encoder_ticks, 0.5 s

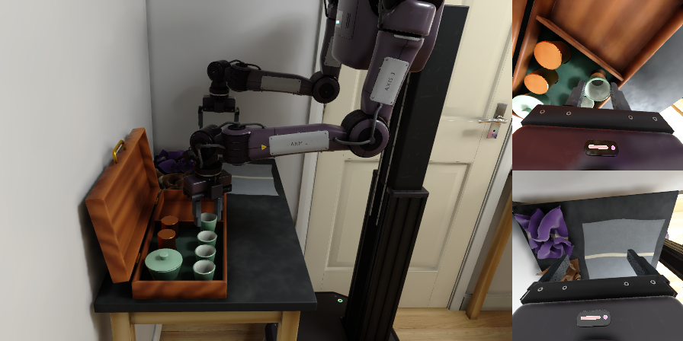R joints 1 4 0 97 30 -99 60, 449 -285 148, 0 0 -100, -100 0 0, 110. L joints 6 2 -3 80 -25 -85 -32, 473 184 72, 0 0 -100, -86 -50 0, 46. Torso joints 945. Base. Camera 454 1040 600, -10 -90 -41, -99 8 6
2059,2097,2053,3151,2384,923,2736,110,2116,2068,2011,2957,1766,1078,1685,46,945,0,0,2048

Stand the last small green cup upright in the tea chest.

2060,2097,2053,3151,2384,923,2736,110,2118,2065,2016,2949,1764,1085,1681,41,945,0,0,2048
